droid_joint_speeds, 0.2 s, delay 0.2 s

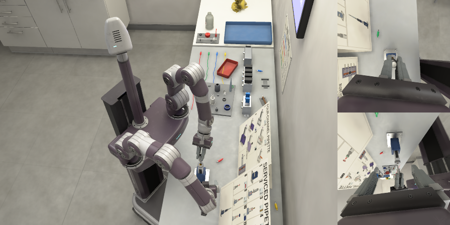R joints 0 43 22 77 -143 -77 29, 417 -56 252, -48 58 -66, -77 -64 -1, 94. L joints -7 -1 43 129 96 25 21, 298 67 232, 14 -43 -89, -95 -30 0, 15. Torso joints 796. Base. Camera 866 -647 1707, -47 44 -76, 76 64 -10

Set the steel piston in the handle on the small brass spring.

[0.00, 0.00, 0.00, 0.00, 0.00, 0.00, 0.00, 0.00, -0.05, 0.02, 0.00, -0.04, 0.03, -0.01, 0.02, 0.90, 0.000, 0.000, 0.000, 0.00]
